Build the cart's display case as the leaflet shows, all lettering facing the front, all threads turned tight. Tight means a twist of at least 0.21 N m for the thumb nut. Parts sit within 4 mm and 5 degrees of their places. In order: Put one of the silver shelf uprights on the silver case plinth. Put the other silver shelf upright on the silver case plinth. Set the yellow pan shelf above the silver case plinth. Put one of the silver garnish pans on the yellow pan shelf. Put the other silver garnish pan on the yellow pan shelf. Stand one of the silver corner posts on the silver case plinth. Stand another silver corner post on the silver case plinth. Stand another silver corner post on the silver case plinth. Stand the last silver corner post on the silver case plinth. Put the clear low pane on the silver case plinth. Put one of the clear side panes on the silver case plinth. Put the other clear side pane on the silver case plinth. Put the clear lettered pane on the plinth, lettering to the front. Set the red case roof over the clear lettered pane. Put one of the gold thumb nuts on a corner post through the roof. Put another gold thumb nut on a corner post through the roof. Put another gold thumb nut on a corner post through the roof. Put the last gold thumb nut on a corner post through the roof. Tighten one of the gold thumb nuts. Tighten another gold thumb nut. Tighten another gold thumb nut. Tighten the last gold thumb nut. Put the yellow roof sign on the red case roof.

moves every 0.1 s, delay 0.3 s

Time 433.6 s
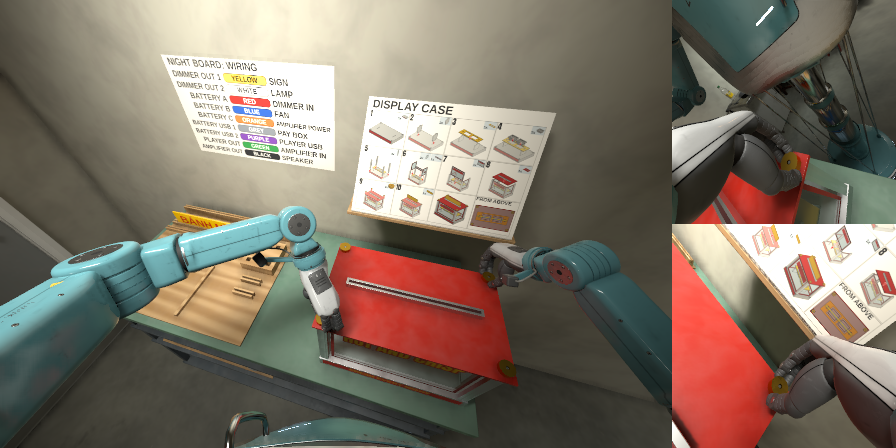C545 R596631332500600500503500600021t515527624i522564626m504563626e616594239 L493630305500600500442500582023t515474624i522436625m504437625e421576293 E500545

R500500501500541499500 L500500499500538501500t498475491i499519493
R500500501500541499500t505528490i499481493m500489496 L500500499500538501500t496474491i499520493
R500500500500534500500t505529489 L500500500500533500500
R499500500500518500500t506529490 L500500500500519500500t493475491
Ri497481492 Lt491475491
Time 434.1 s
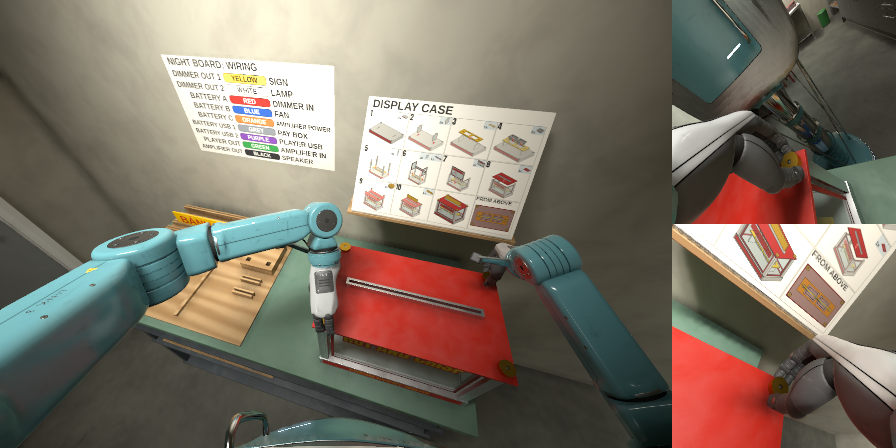C545 R596631333500600500557500582021t514527624i521563626m504563625e603603245 L493630305500600500492500600020t521472624i521436625m504439624e434573297 E500545

hold
R500500500500500500500 Lt489475491
hold
Rt504518495i500488496m501494497 Lt488475491
R501500499500501500500t500503500i500498500m500499500
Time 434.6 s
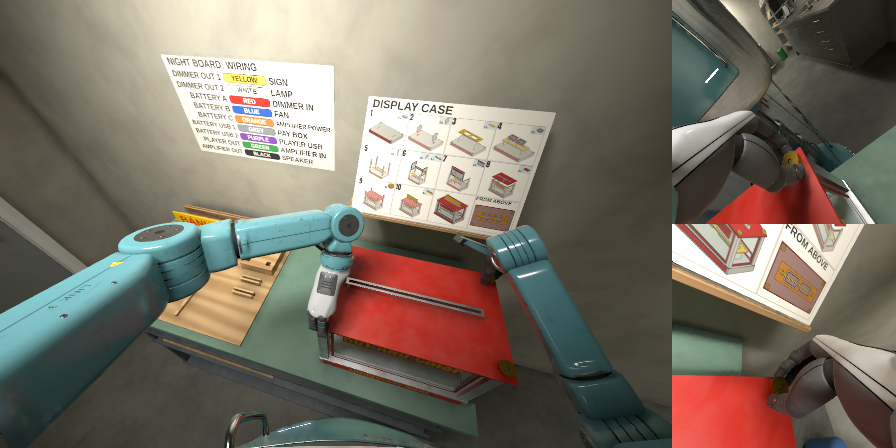C545 R595631333500600500580500560021t514527624i521563626m504563626e595606251 L493630305500600500522500598019t523471624i521435625m504440624e441571298 E500545

R501500498t499499500i500501500m500501500 Lt487475491
R501500499499499500500t499499500i500501500m500502500
R501501499499490500500t500499500i500502500m500502500 Lt486475490
R501501500500470500500t500498500i500502500m500503500e527489481
R500500500500453500500t500494499i500508499m500508499
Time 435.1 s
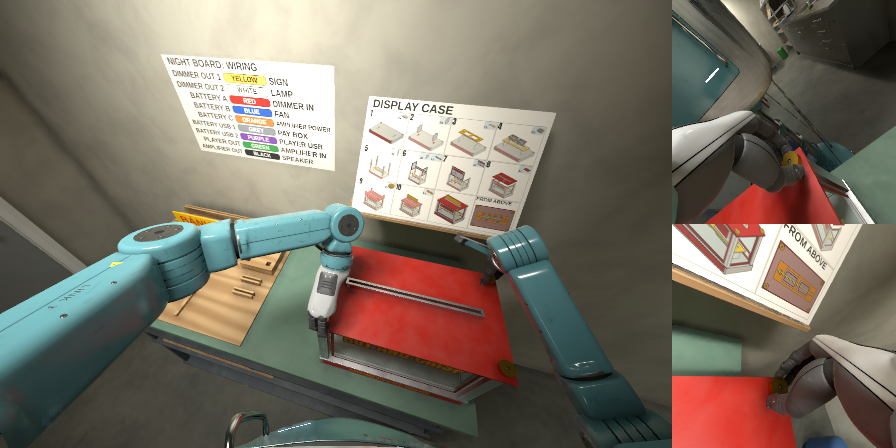C545 R596631332500600501580500559024t514525625i521564626m504564626e595606251 L493630305500600500521500598019t522472624i521435625m504439624e441571298 E500545

R500500500500446500500t501494499i500507499m500509499
R500500500501445501500t501497500i500504500
R499500500501444501500t501501500i500501500m500502500 Lt488475490
R500499501500445501500t501503500
R501499501500446501500m500498501e518473514
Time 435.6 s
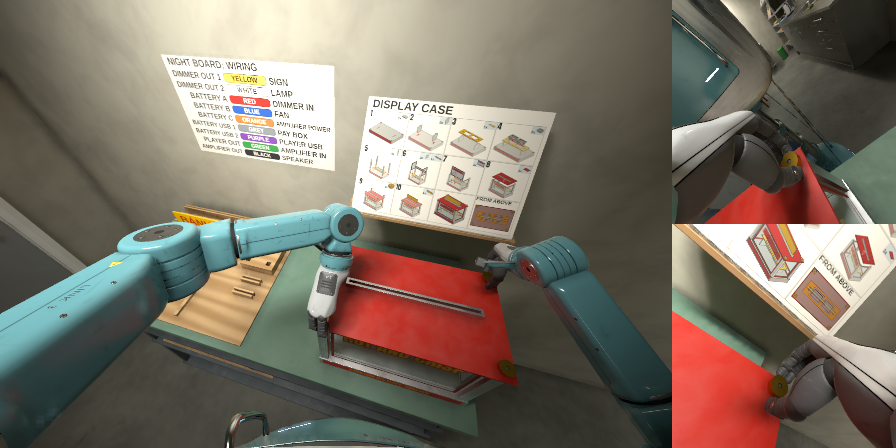C545 R596631332501600499533501594036t514520624i521571625m504571625e610599242 L493630305500600500521500598020t519472624i521435625m504439624e441571298 E500545

R500500501500447501500
R498500499500446501500i501496499
R497500497500444501500i502493500
R494500495499442502500i503491499
R492501492498441501500t500502501i505495500m500495500 Lt497478492i499522492
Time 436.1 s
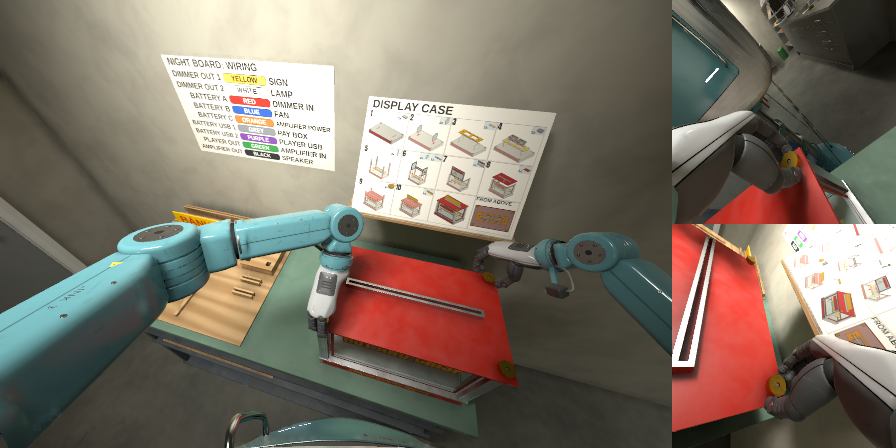C545 R596631333501600500439501579038t515522624i519577626m504572626e622584245 L493631304500600500521501598020t518472624i521435625m504438624e441571298 E500545

R492501488497441500500t500503501i506494500m501494500 Lt505485496m500506498
R494502486496448499500t500504500i506496500m501494499 Lt508487496i498522491
R499499497499470500500t499500500i501495500m500494500 Lt516483495i497518493m500506498
R500500501499490500500t500498500i500495500m500494500 Lt517482495i497517494m500505499
R500501501499500499500i500496500 Lt515487496
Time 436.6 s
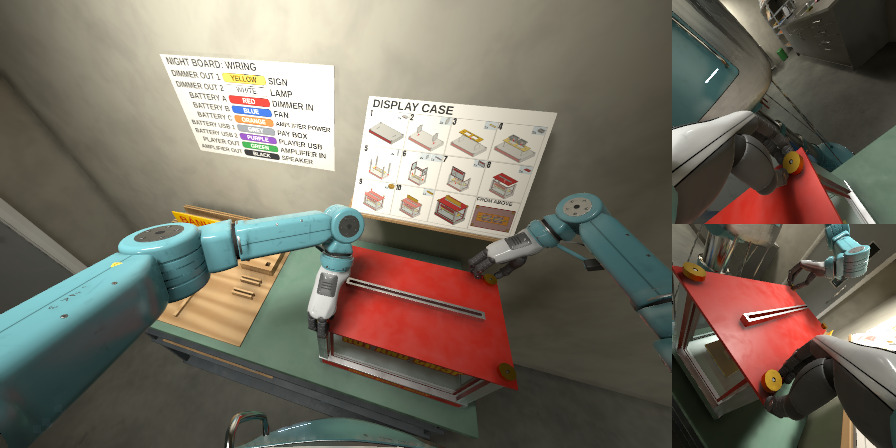C545 R596631333500600501400500490032t515523625i520572625m504568626e614580269 L494631304500600499522501597005t500461619i523439625m505443623e441571298 E500545

Rt500499500i501500500m500494500 Lt513488497i499517494m500506499
Ri500501500m500494500 Lt513487496i500518493m500507498
R500501502500506500500t500503499i500498499m500499499 Lt512486495i500518493m500508497
R500501502500525500500t500508499i500495499m500499498 Lt511485495i499519493m500509497
R501501501499544500500t501512497i500492498m500498497
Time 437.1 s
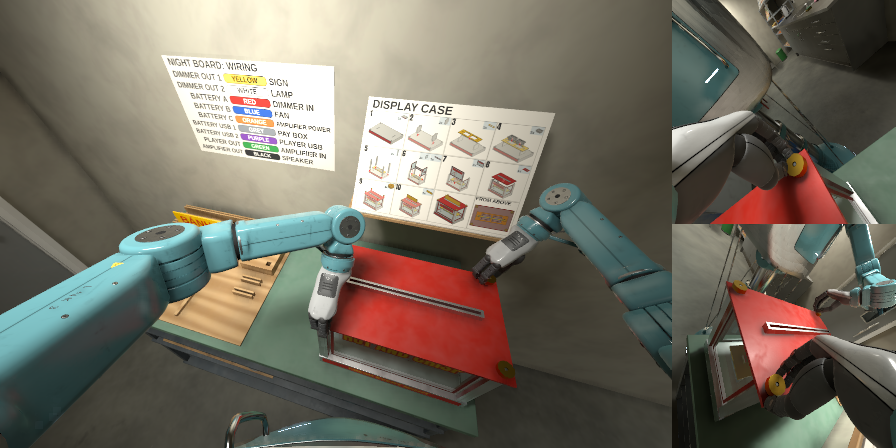C545 R595631333500600500406500466026t515522625i521567626m504560626e610578276 L494630304500600499523501597000t505455619i520443624m504445623e441572299 E500545

R501500501500553500500t501515496i499490497m500496498 L497501505i499520492m501510496
R500500501500556500500t503513497 Lt510487495i502520492m501511495
R500500501500556501500t505513497i499490498 Lm501512495
R499500501500555501500 Lt510487494
R498500501500554501500t508512497e502512464 Lt508487494i498520491
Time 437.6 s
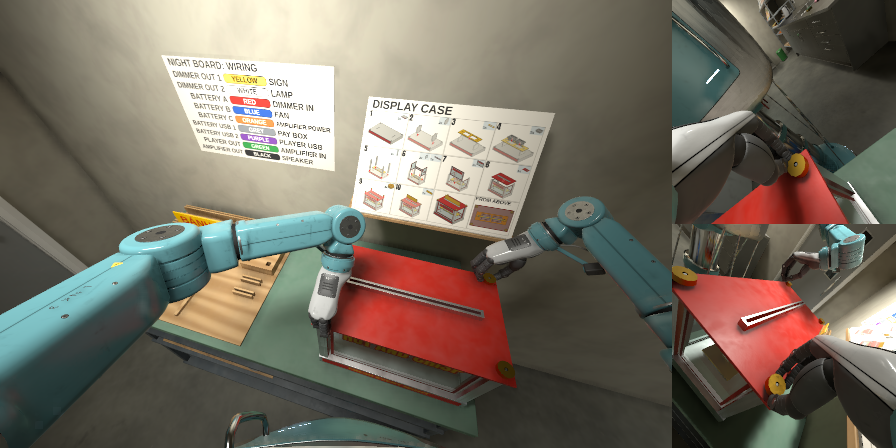C545 R596631333501600500402501519019t513527624i521565625m504558624e617582262 L494630304500600499523501597000t507451619i516445625m503444626e441572299 E500545

R497500501501554500500e490522473 Lm502512494
R497500501500555500500t511512497
R496500501500556500500e473532494 Lt507487494
R496500501501557500500t514512498i499492497e464537505 Lm500513494
R494500501501557500500
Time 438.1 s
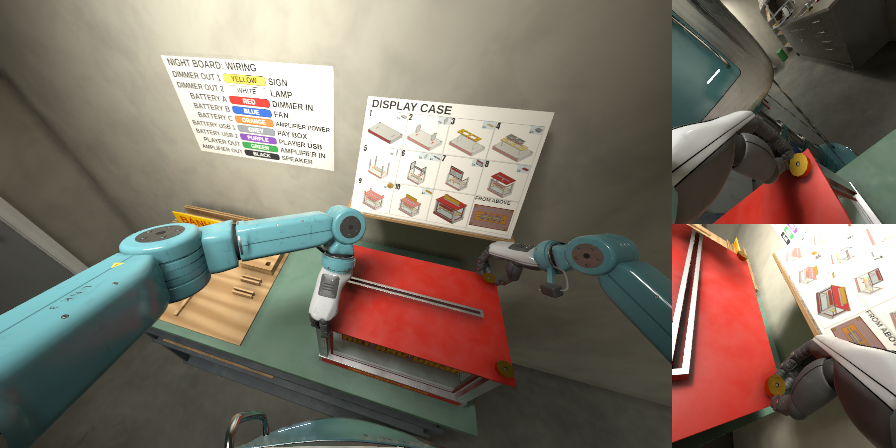C545 R596631333501600499463501593017t509528623i521563625m504557624e620587242 L494630303500600499523501597000t511450619i522446625m503445626e441572299 E500545

R492499502501556500500t509511498i500491497m500497500 Li498520491
R491499504501551500500i500492498
R492499505501531500500 Lt507486493i498520491m502513494
R492499505500511500500t512509499i499491498m500498500
R493499505t513509499m501497499
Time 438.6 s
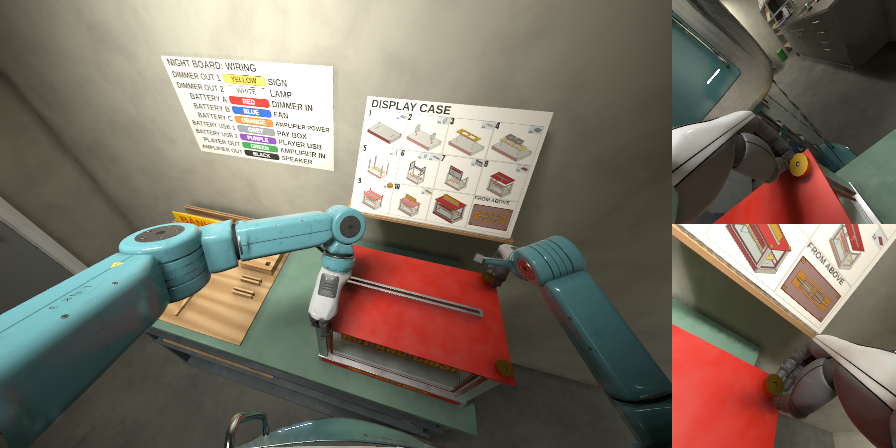C545 R597631332500600500560500580011t507532622i521562624m504554623e603603246 L494630303500600499523501597000t511450619i521447625m503445626e440572299 E500545

hold
Lt506489495i498518492m502512494
L496501507t506494498i499514494m502510495e499494502
L497500505t505498500i499511496m501509496e499492503
L497495505t504501501i498509497m501508497e498490504
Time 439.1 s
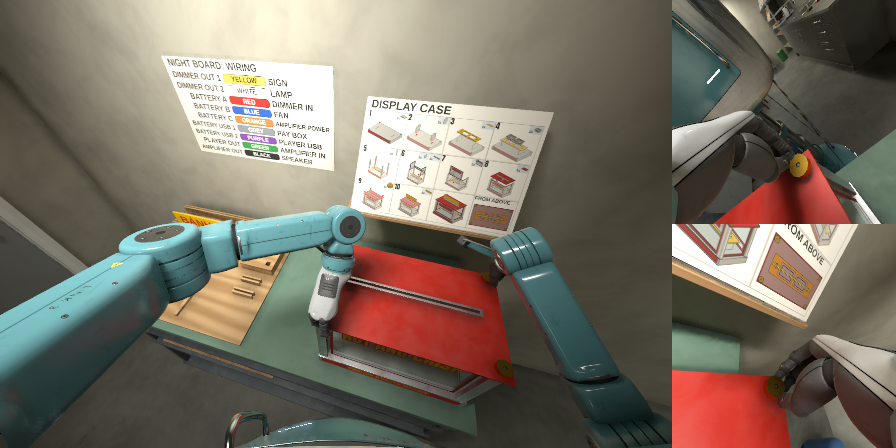C545 R597631332500600500580500561007t502535621i521561625m504553624e596606251 L494630303500600499523501597000t511449619i521447626m503445627e440572299 E500545

L497489504t503503501i498507497m500507497e497489504
L497483504t503503501i498506497m501506497e496488504
L498481504t503503501i499505498m500504497e498489504
L497486505t503508503i500496501m500497499
L496492506t503519504i501485502m500491499
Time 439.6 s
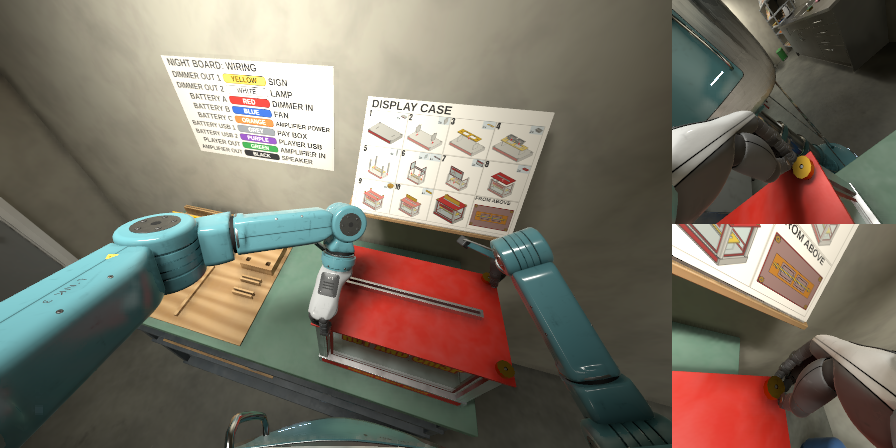C545 R597631332501600500580500560007t502535621i521561625m505553624e596606250 L494627303500600500522500597000t512453621i522450625m504447626e440568300 E500545

L496497505t503525503i501480501m500478501
Li499481500m500482500
Lt500511500i499488499
hold
hold
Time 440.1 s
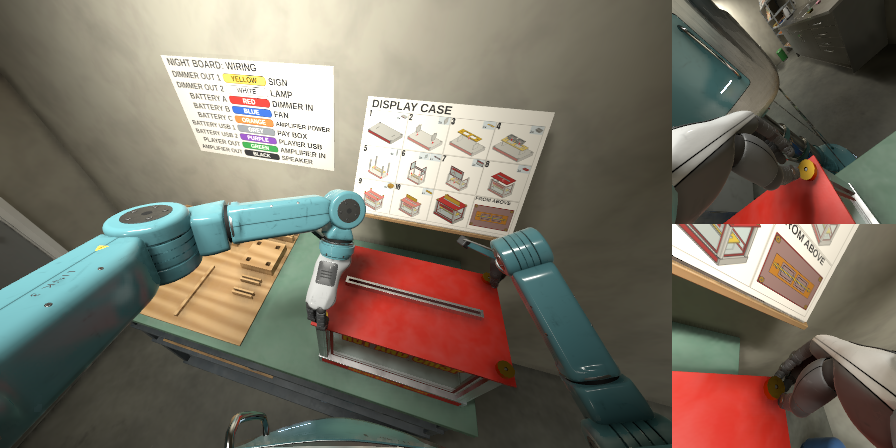C545 R597631332501600500580500560007t502535621i521560625m505553624e596606250 L493621304500600500522500597023t515472625i522435626m504434626e439564301 E500545

hold
L498501503
L497501503
hold
L498501502
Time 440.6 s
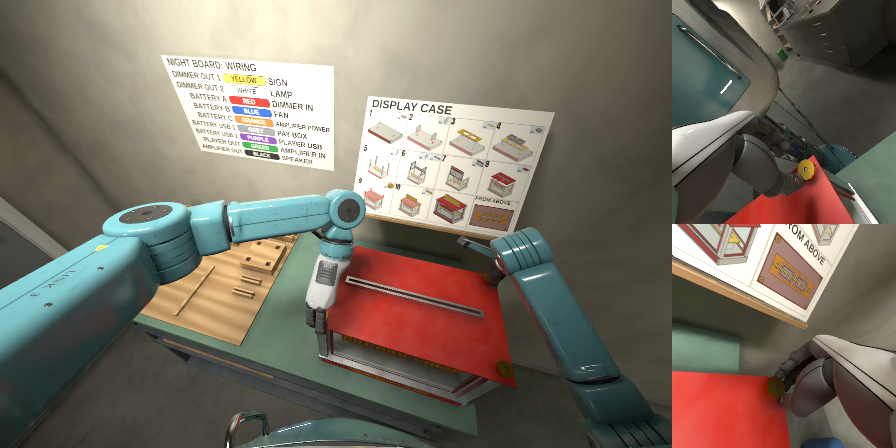C545 R597631332501600500580500560007t502535621i521560625m505553624e596606250 L493621305500600500522500597038t515480624i521427625m504427625e439564301 E500545

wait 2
R494499503t514507499m500498499
R496498503t514505500i499494498m500499500
R497493502t514503501i499495499
R498487501t513502501i500496499
R498481502t512502501i500496499
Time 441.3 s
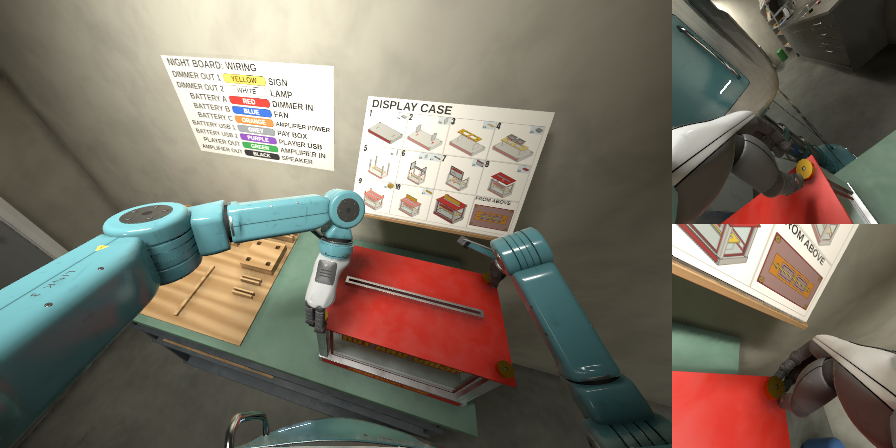C545 R597631331501600500580500561007t502535621i521560625m505553624e596606250 L493622305500600500522500597038t515480625i521427625m504427625e439564301 E500545

R496478503t510504500i500495499
R496484504t504499500i500502500m499504501
R496491503t501490501i500510501m499514501
R497497502t500485502i500516501m500516501
Rm500516501
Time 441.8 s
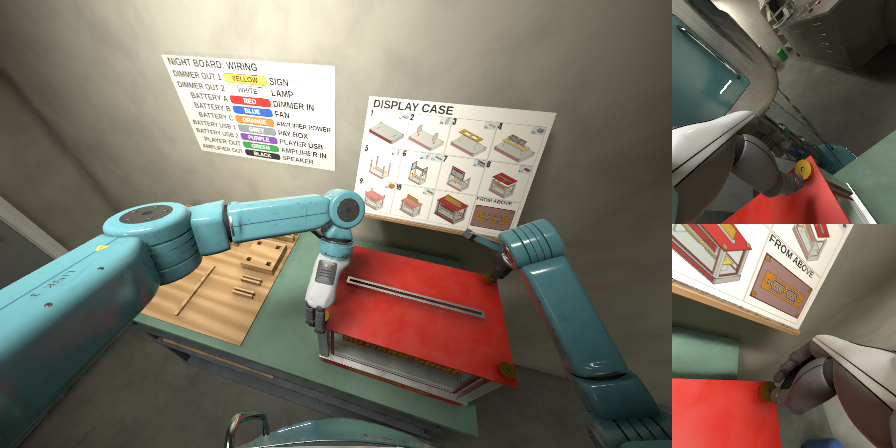C545 R597624331500600500579500561004t514535623i521557624m505552624e598605252 L493622305500600500522500597038t515480625i521427625m504427625e440564301 E500545

R499500500i500508500m500510500
Rt500497500
hold
hold
R500499502499493501500 L500499499501492500500
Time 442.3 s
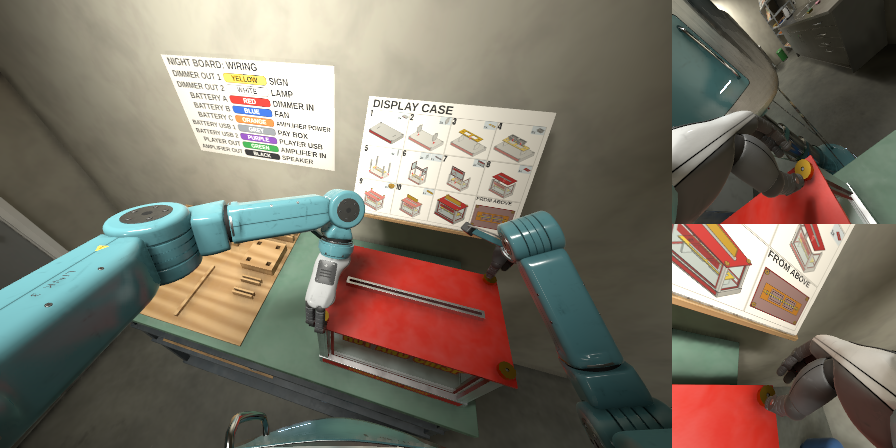C545 R596622332500600500580500561034t515522625i521572625m504571626e597604254 L493622305500600500522500597038t515480625i521427625m504427625e440564301 E500545

R500499504498485501500 L501499499502484500500
R500499504498482501500 L501499499502481500500
R500499504498482501500 L501499499501481499500
R500498504497482501500 L501499499501481499500
R500498503497482501500 L501499499501481500500
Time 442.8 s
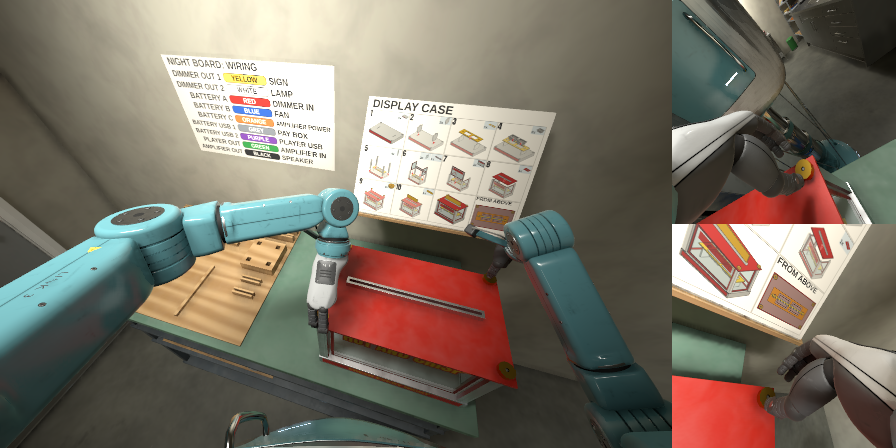C545 R596622333499600498570502571037t515521624i521573625m504573625e599603253 L493621305500600502508498600038t515480625i521427625m504427625e437565300 E500545

R500498503498482501500e514491497 L501499500501481500500e485499498
R499499503498482501500 L501500500501481500500
R499499503498481501500 L501500499501482500500
R499499503499481501500 L501500499501482500500
R499499502499482501500 L501499500501481500500
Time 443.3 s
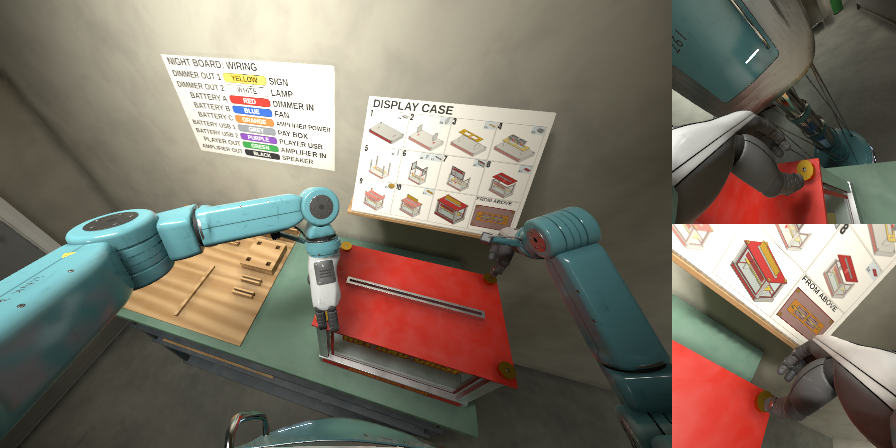C545 R596621335499600493543507590037t515521624i521573625m504573625e605600252 L494621305499600504472496596038t515480625i521427625m504427625e429566299 E500545

R499500502498482501500 L501499500501481500500
R499500502498482501500 L501500500501481500500
R498500502499482501500 L501500500501481500500
R499499501499482500500 L501500500501481500500
R499499501499482500500 L501499500500482500500
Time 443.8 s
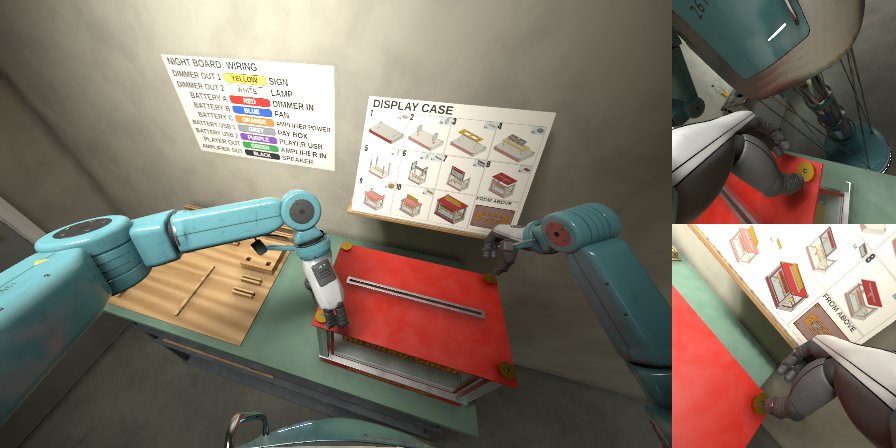C545 R595621336501599490509510599037t515521624i521573625m504573625e610595251 L494621304497600505441494581038t515480625i521427625m504427625e420567297 E500545

R499500501499482501500 L501499500500482500500e487498496
R499500501499482501500 L501500501501481500500
R499500501500482501500 L501500501501481499500
R499500500500481501500 L500500500500481499500
R499500499499481501500 L500500500500481500500
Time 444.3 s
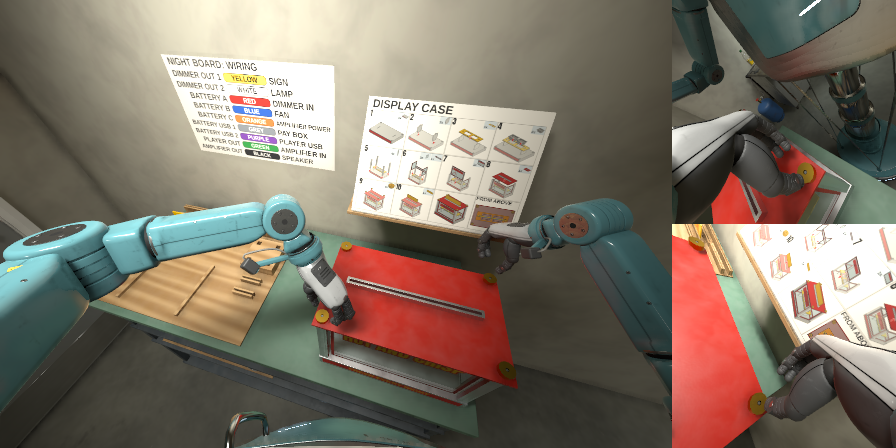C545 R595620337504599488476512596037t515521624i521573625m504573625e614591253 L495620305495600505417493555038t515480625i521427625m504427625e413567294 E500545

R499500500499482501500 L500500501501481500500
R499500500500482501500 L500500501501481500500
R500500499500482501500 L500500501500481499500
R500501498500482501500 L500500501500481499500
R500501498500482501500 L500500501500481499500
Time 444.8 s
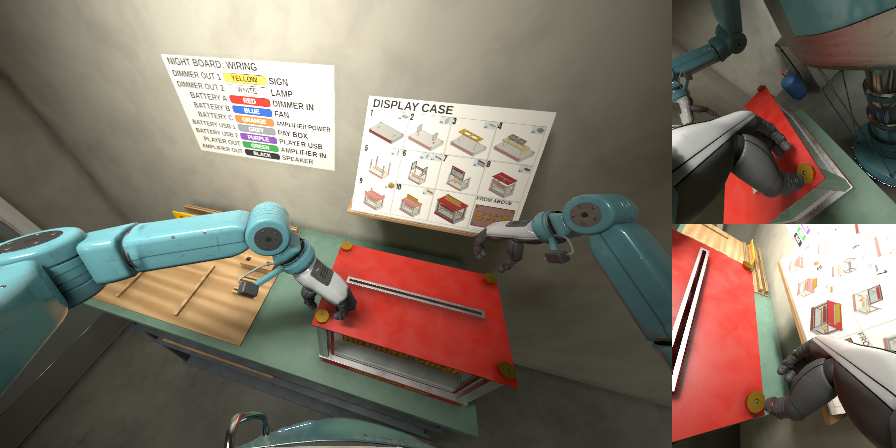C545 R594620337506599489444512582037t515521624i521573625m504573625e616588255 L495620305494600504403493522038t515480625i521427625m504427625e407568291 E500545

R500501499500481502500 L499500501500481500500
R500500499500481502500 L499500501500481499500
R500501498500482501500 L499500501500482499500
R500501498501482501500 L499500500500482499500
R500501497501482502500 L499500501501481499500
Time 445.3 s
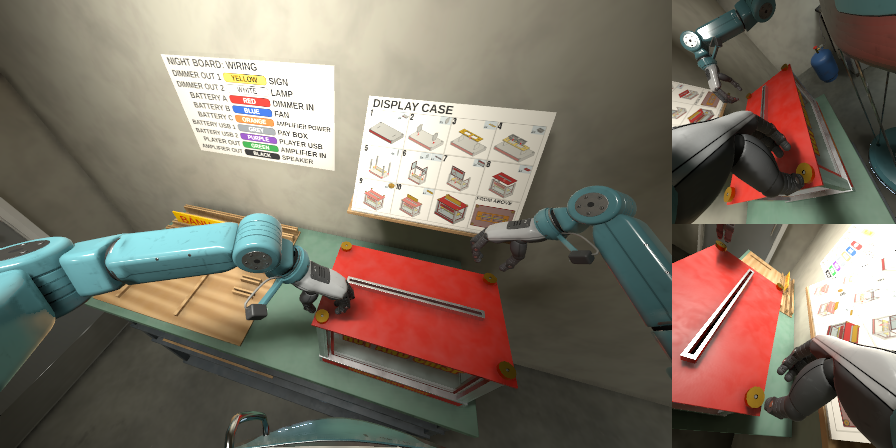C545 R594621336507599492419510558037t515521624i521573625m504573625e616586259 L495620305494600502401494487038t515480625i521427625m504427625e404569288 E500545

R501501497500482502500 L499501501501481499500
R501500498500482502500 L499501501500481499500
R500501497501482502500 L498501500500481499500e501507496
R501501497501482501500 L498501500500481498500
R501501497501482501500 L498501500500481498500
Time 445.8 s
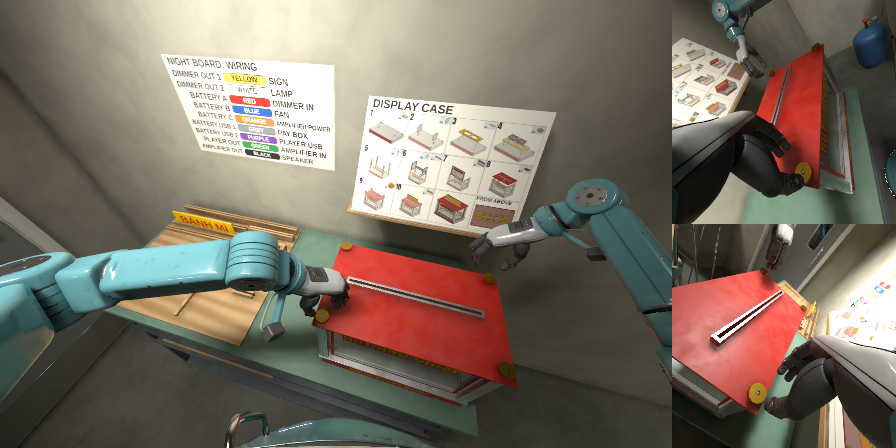C545 R594621335506600495404507528037t515521624i521573625m504573625e614584264 L494620306495600501411496454038t515480625i521427625m504427625e403574286 E500545

R501501497501482502500 L498501500500481499500
R501501497500481502500 L498501500501482499500
R501500497500481502500 L499502500501483498500
R501500497501482502500e501490509 L498502500500485498500
R502501496501484502500 L499501500500491499500
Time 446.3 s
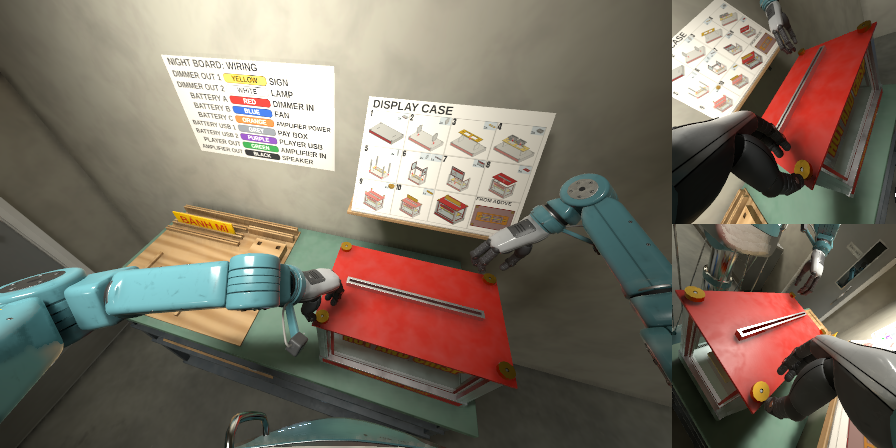C545 R595622333503600499400503495037t515521624i521573625m504573625e612581269 L493621306498600499432498426038t515480625i521427625m504427625e404579283 E500545

R503500497500486502500e501489507
R500500499500491501500
R500500500
hold
hold
